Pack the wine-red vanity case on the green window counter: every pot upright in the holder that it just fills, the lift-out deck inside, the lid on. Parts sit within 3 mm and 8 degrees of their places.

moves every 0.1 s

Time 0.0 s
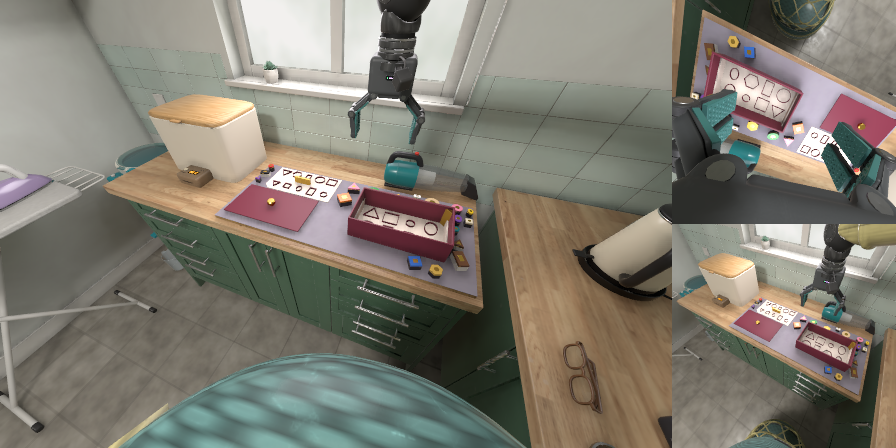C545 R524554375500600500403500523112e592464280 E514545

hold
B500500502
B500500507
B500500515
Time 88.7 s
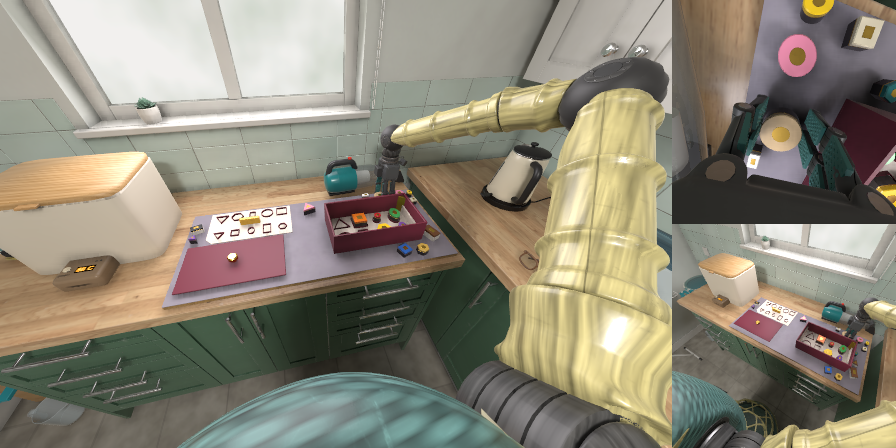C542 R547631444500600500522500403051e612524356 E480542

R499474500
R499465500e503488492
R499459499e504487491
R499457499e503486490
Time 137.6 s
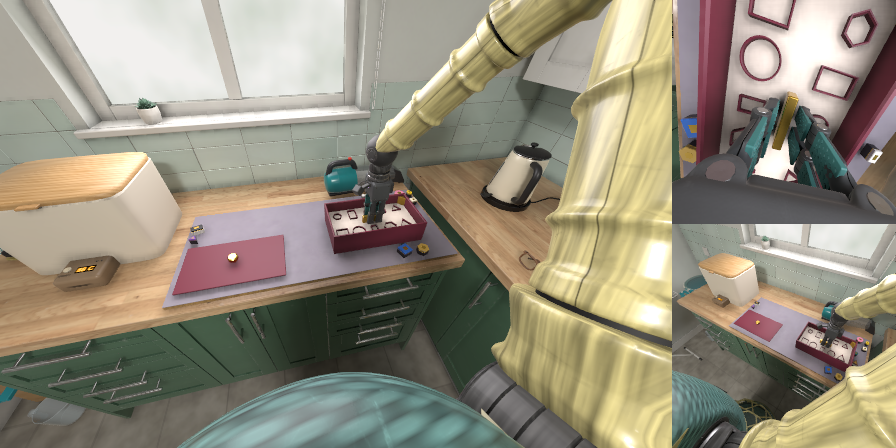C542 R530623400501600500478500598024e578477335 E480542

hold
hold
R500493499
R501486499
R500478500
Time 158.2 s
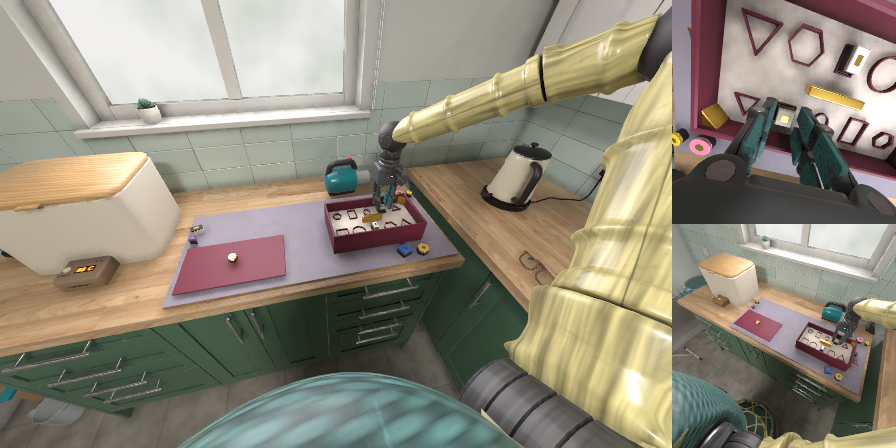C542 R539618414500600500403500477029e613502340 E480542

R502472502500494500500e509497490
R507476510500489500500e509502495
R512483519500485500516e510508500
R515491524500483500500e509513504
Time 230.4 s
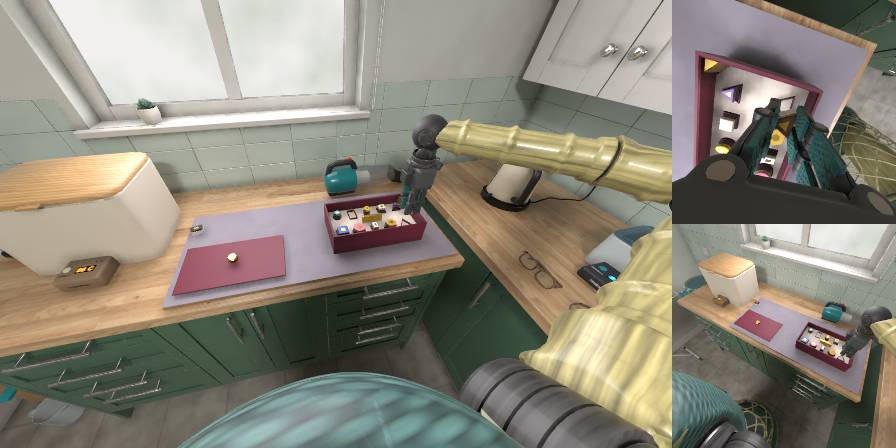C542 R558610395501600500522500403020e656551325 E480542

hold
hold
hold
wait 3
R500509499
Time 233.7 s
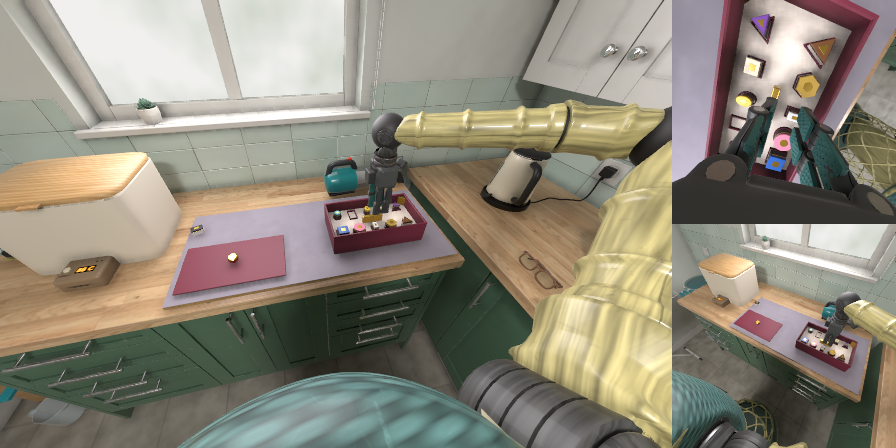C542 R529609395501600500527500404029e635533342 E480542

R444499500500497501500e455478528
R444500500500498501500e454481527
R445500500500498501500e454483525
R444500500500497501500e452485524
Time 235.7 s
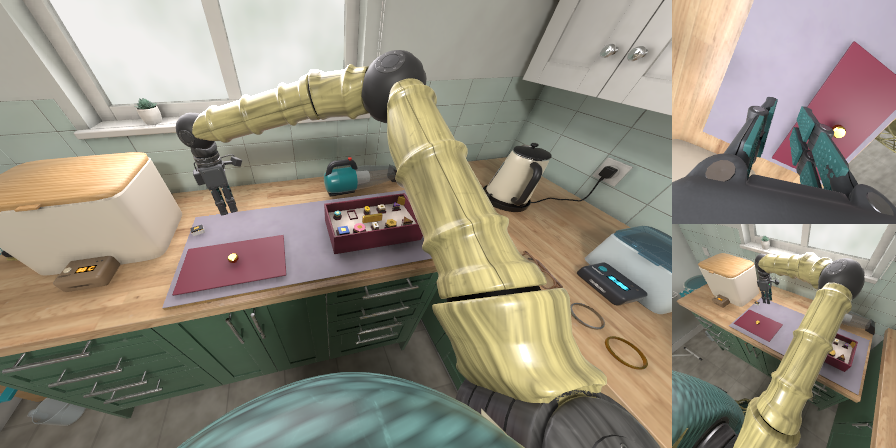C542 R408609395501600500546499411029e522524370 E480542

R445506501500498501500e448518492
R445510501501498501500e447521491
R449515501501498501500e450523490
R459519501501498501500e458523491
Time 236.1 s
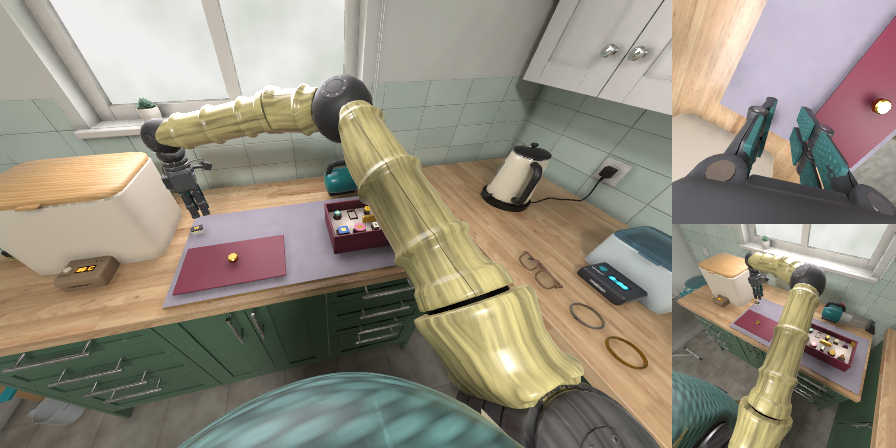C542 R385613394501600499549499413029e499533366 E480542

R470522502e469521493
R483520502501499501500e481515496
R492516502e491511499
R498511501e497507501
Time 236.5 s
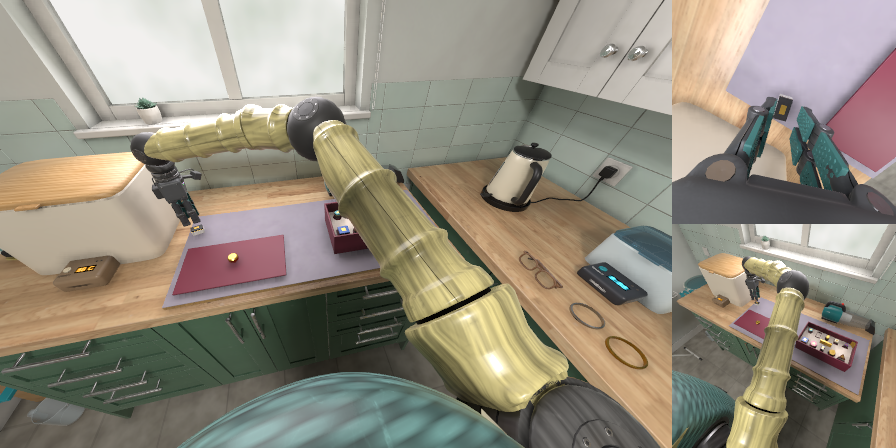C542 R376622395501600499551499414029e490540364 E480542

R500507501501500500500e500504501
R500503501
hold
R500500500
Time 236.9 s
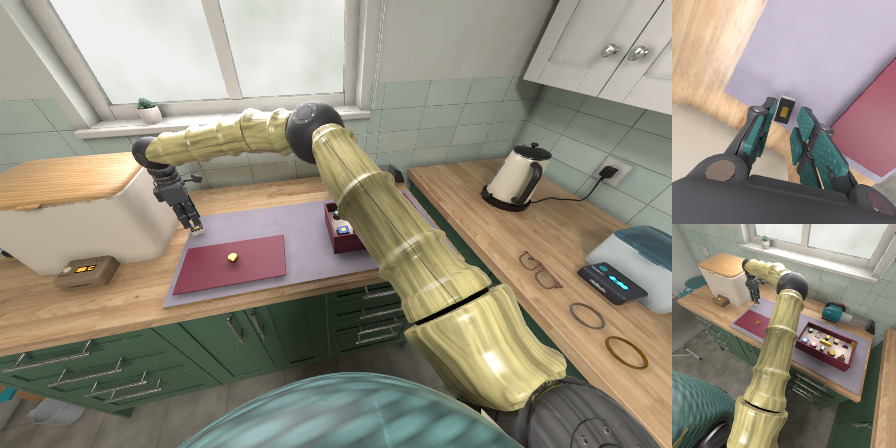C542 R375624395501600500551500414029e489541364 E480542

hold
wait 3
R501500500
hold
hold
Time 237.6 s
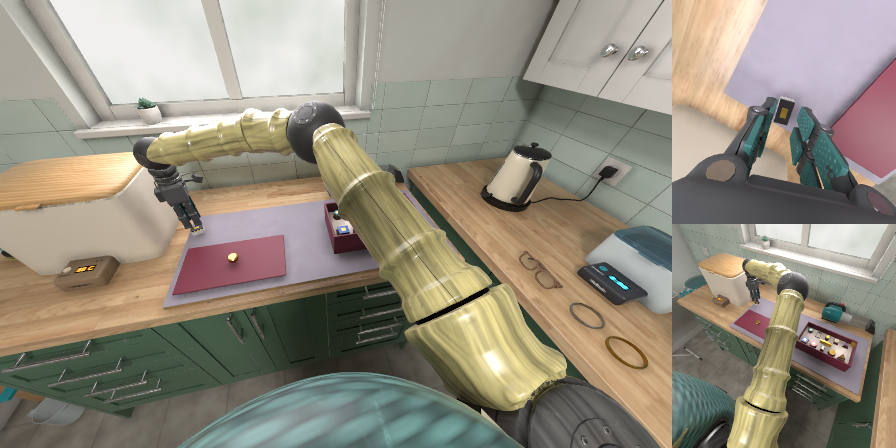C542 R376624395501600500551500414029e489541364 E480542

hold
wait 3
R500506500
R500513500
R500517500
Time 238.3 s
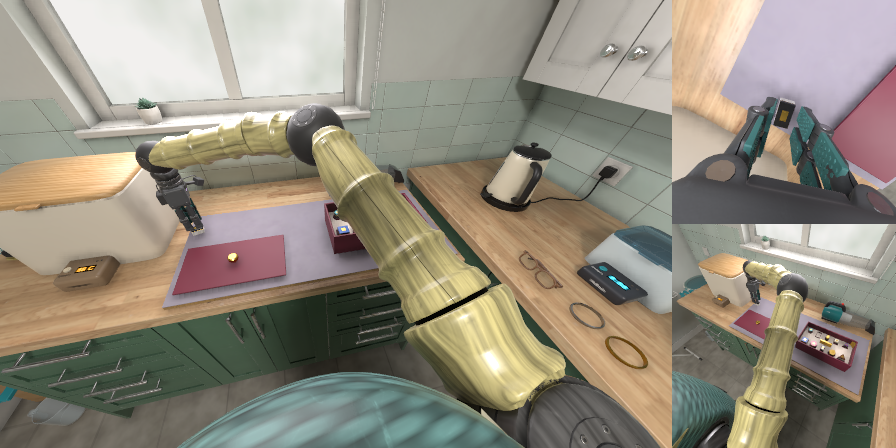C542 R375627395500600500551500414029e489542365 E480542

R500516499
R500513499
R500510500
R500507500
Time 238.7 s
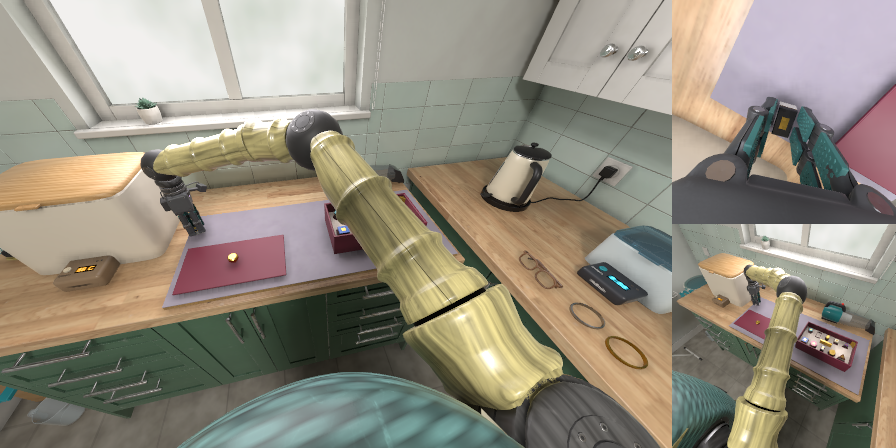C542 R375633395501600500551500414029e488545365 E480542

R500504500
hold
hold
R500500500500500500484
hold
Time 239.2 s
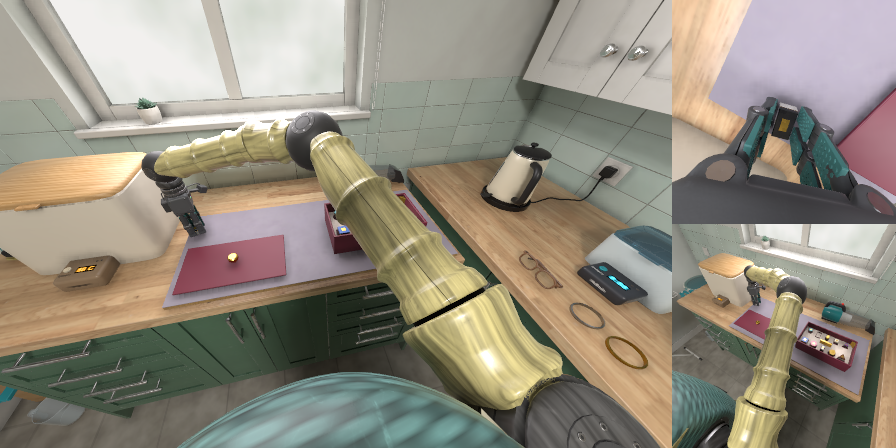C542 R375634395501600500551500414027e488546365 E480542

hold
hold
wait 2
R500492499
R500483499e504494500
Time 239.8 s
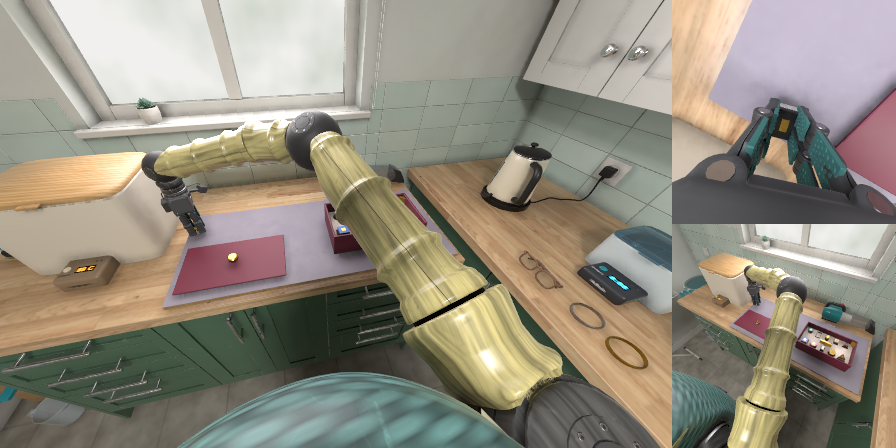C542 R375633395501600500551500414021e488545365 E480542

R501473500
R504468500
R512467501500498500500
R522470502500496500500
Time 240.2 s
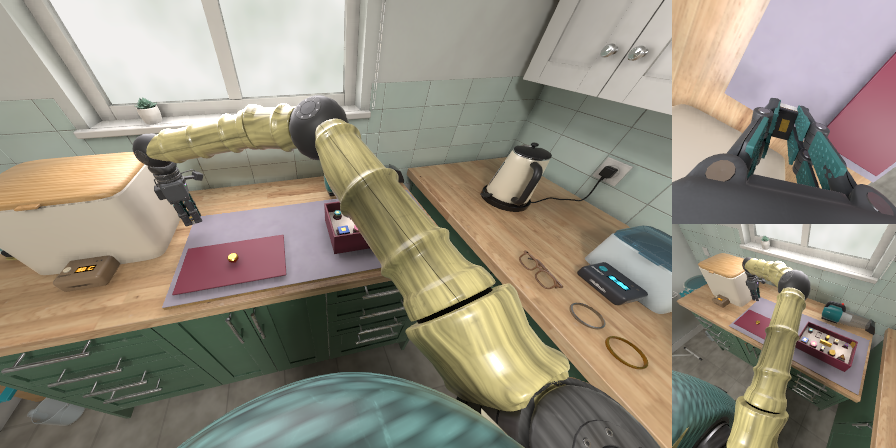C542 R378620395500600500552500414021e492538365 E480542

R536476503499493500500e538482511
R546482504499490500500e548485515
R552489505499487500500e553487515
R554492504499486500500e554487512
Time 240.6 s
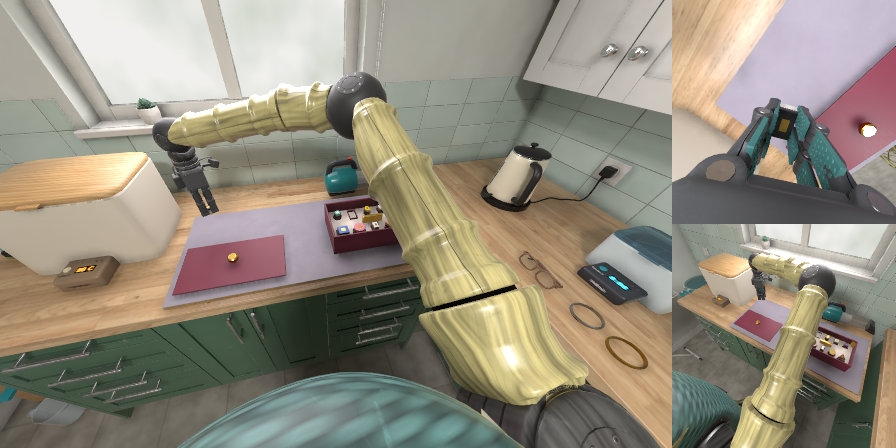C542 R396612397500600500563500423021e512530370 E480542

R555496504500486499500e554492511
R556497505500485499500e554495509
R556500505499484499500e554498507
R555500504499484499500e553500505
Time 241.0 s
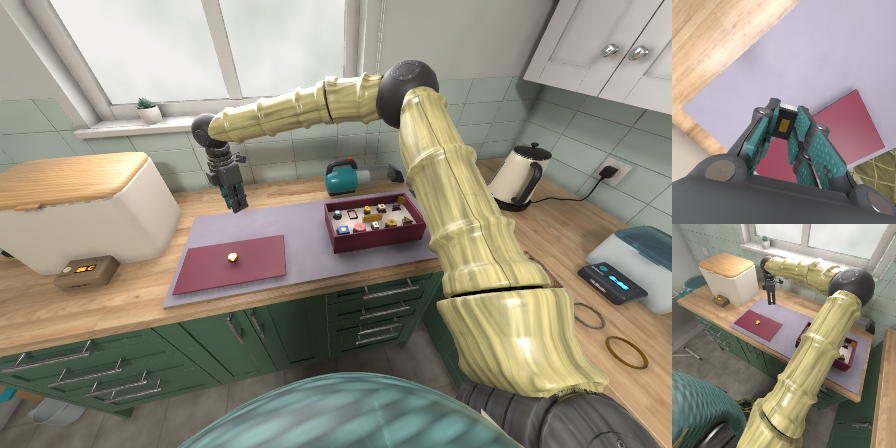C542 R417610399499600501577501436021e536527374 E480542

R555500504499484499500e553502504
R555500505499483499500e553501501
R555500505500483499500e553502499
R556500505500483499500e554505497
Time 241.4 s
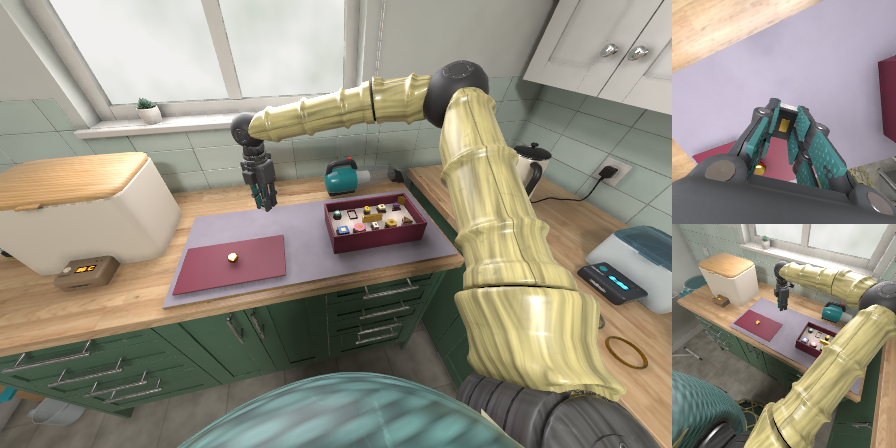C542 R444610401500600501592500460021e559528375 E480542

R555501504499483499500e553506495
R555501504499484499500e552507493
R556500505500484499500e553507490
R555500505500484500500e551509488
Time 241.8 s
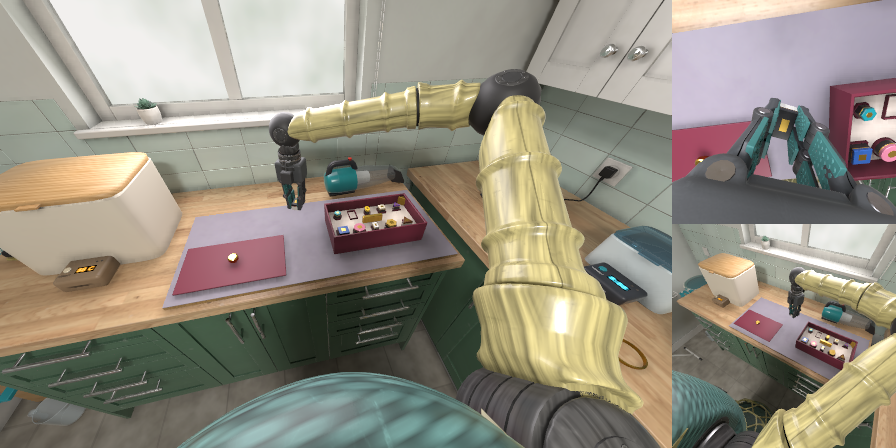C542 R468610403500600500599500484021e583530372 E480542

R555500505500484500500e550510486
R555501505499485499500e549511485
R555500504499486499500e547511483
R553500504500487499500e545511481
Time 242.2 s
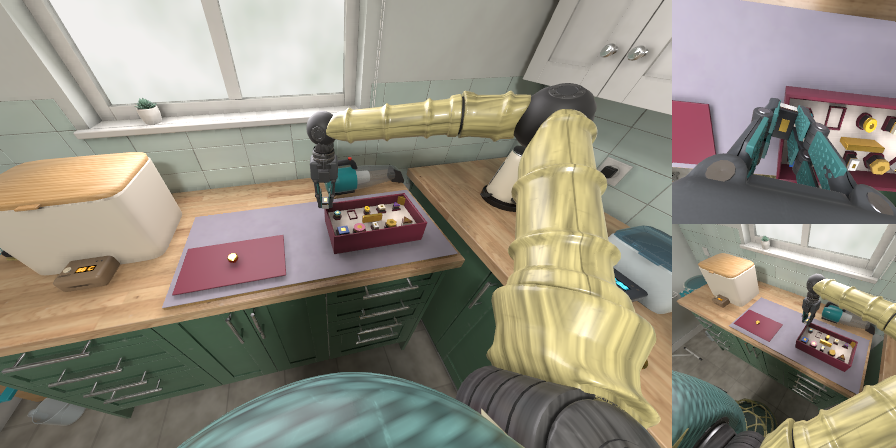C542 R492610406500600500600500507021e605535365 E480542

R546500504500489499500e538511483
R538500503500491499500e530509485
R527500502500493499500e522505488
R518500501500496499500e515505492
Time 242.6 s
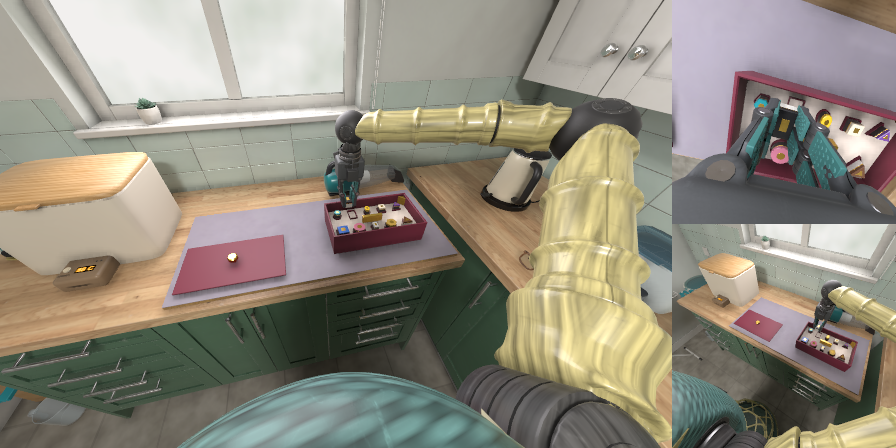C542 R508610407500600500598500520021e619539358 E480542

R511499501
R507500501
hold
hold
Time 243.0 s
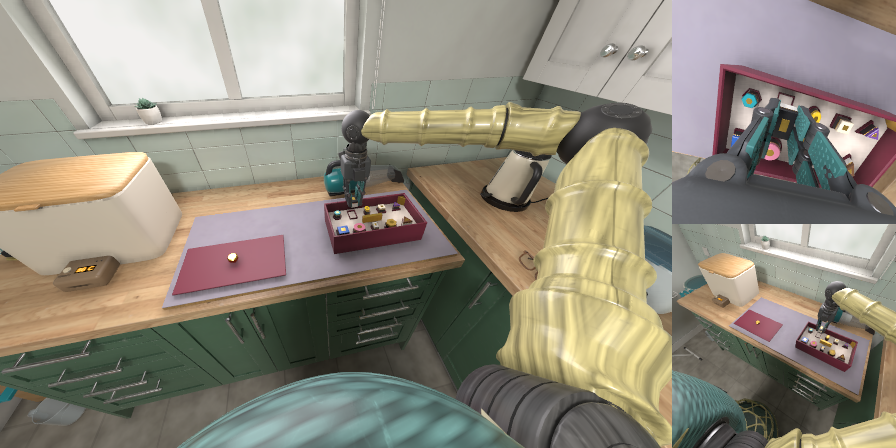C542 R513611408501600500598499522021e621540357 E480542

R500499499500499500500
hold
hold
hold
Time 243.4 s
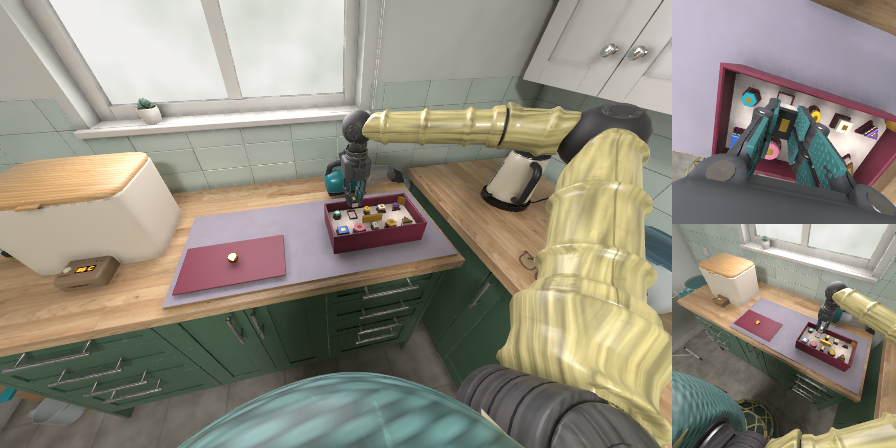C542 R513610407500600500597499523021e622540356 E480542

hold
R498499500
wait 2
R499500499
hold
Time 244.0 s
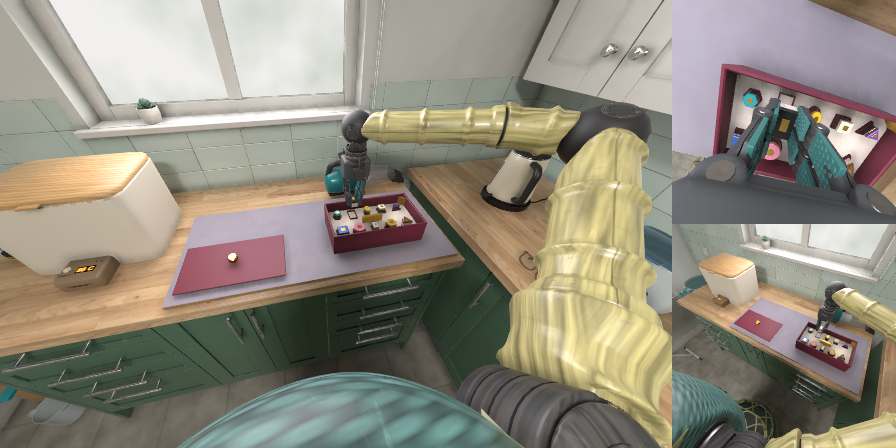C542 R513610408500600500597500523021e621540357 E480542

hold
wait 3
R500508500
R500518500
R500523500
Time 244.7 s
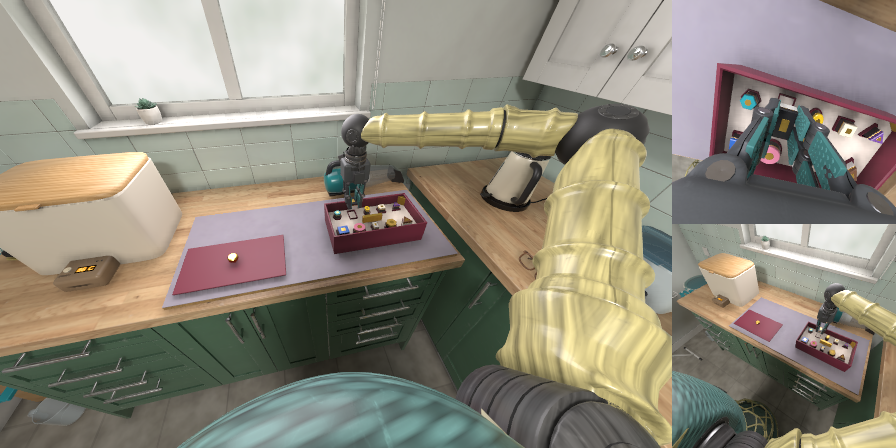C542 R513614408501600500597499523021e621541357 E480542

R499522499
R499517499
R499511499e502507501
R500507499
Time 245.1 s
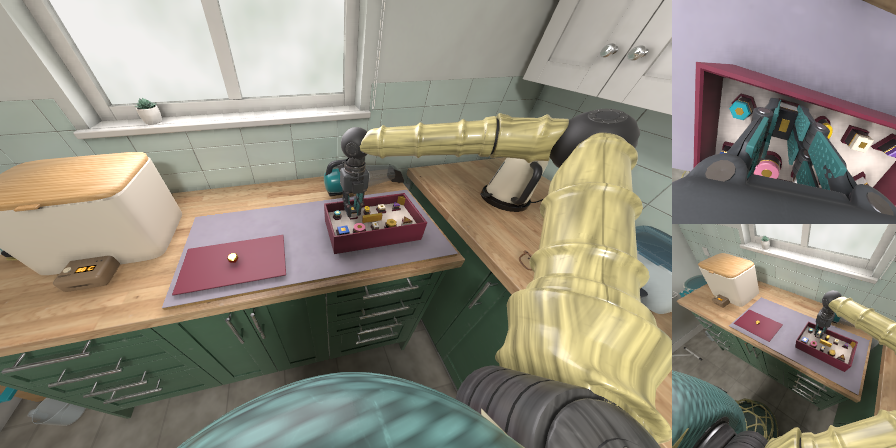C542 R513622408500600500597500523021e621544358 E480542

R500505500
hold
hold
hold
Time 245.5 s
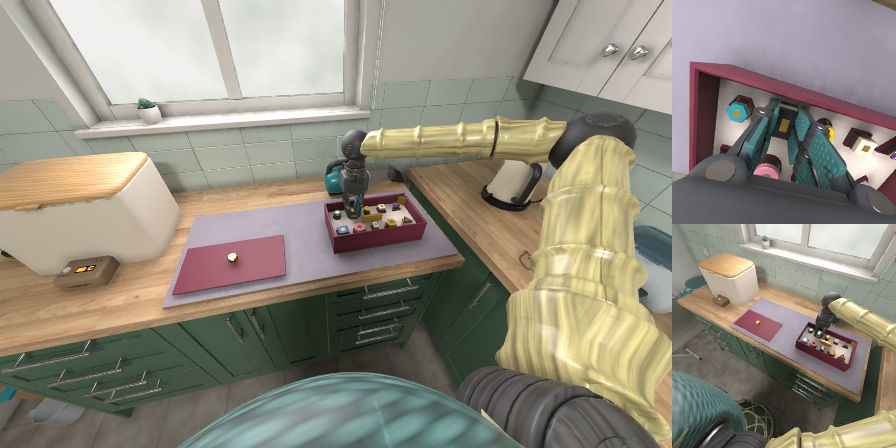C542 R513623408500600500597499523021e621544358 E480542

R500500499500500500510
R500500499500500500508
hold
hold
